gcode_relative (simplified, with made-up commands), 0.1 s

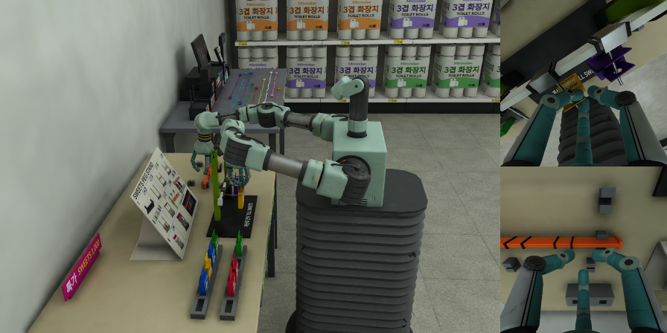R 682 -347 74, 11 0 -99, 45 89 5, 32, tips 0 -24 147, 20 12 147, -21 12 146. L 461 -105 148, -7 -13 -99, 7 -99 12, 7, tips 0 16 147, 6 -5 146, -9 -5 147. Base. Camera 118 1583 1052, 16 -89 -44, -99 -16 -3

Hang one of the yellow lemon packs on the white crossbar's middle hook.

T1 G91 G1 X0.0 Y0.0 Z0.0 A0.0 B0.0 C0.0 S32.1
T2 G91 G1 X0.2 Y-0.1 Z0.4 A0.0 B0.0 C0.0 S5.5
T2 M100 (index) 2.2 0.2 0.8
T2 M100 (middle) -1.1 0.5 0.5
